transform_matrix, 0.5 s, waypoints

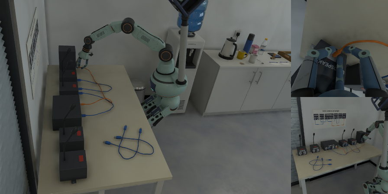R 629 -234 798, 31 -1 -95, -9 100 -3, 25, tips 0 -21 147, 17 10 147, -17 11 146. Base. Camera 838 1740 1821, -34 -77 -54, -94 31 14
matrix: -0.948 -0.086 0.307 0.629 -0.093 0.996 -0.006 -0.234 -0.305 -0.034 -0.952 0.798; gripper: 0.025; thumb: 0.000 -0.021 0.147; index: 0.017 0.010 0.147; middle: -0.017 0.011 0.146
base: 0.000 0.000 0.000

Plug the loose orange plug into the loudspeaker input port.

matrix: -0.911 -0.084 0.403 0.624 -0.096 0.995 -0.010 -0.233 -0.400 -0.048 -0.915 0.798; thumb: 0.000 -0.020 0.147; index: 0.018 0.011 0.147; middle: -0.018 0.011 0.147
